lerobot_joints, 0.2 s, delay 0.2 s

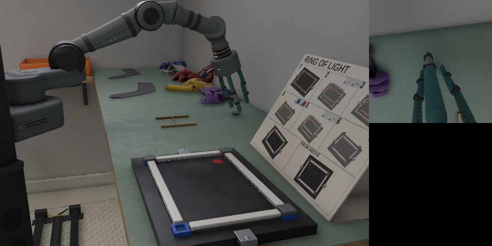R joints 14 28 57 53 -13 57 -50, 667 -432 44, 30 -23 -93, -17 -97 19, 55. Torso joints 716. Base. Camera -582 -910 381, 83 47 -30, 50 -87 0
{"j1.pos": 13.5, "j2.pos": 28.3, "j3.pos": 56.8, "j4.pos": 52.6, "j5.pos": -13.0, "j6.pos": 56.6, "j7.pos": -49.7, "grip.pos": 43, "t1.pos": 716.3, "forward.pos": 0.0, "left.pos": 0.0, "turn_left.pos": 0.0}

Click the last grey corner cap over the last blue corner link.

{"j1.pos": 12.7, "j2.pos": 29.3, "j3.pos": 58.4, "j4.pos": 53.6, "j5.pos": -12.1, "j6.pos": 53.5, "j7.pos": -48.6, "grip.pos": 43, "t1.pos": 716.2, "forward.pos": 0.0, "left.pos": 0.0, "turn_left.pos": 0.0}
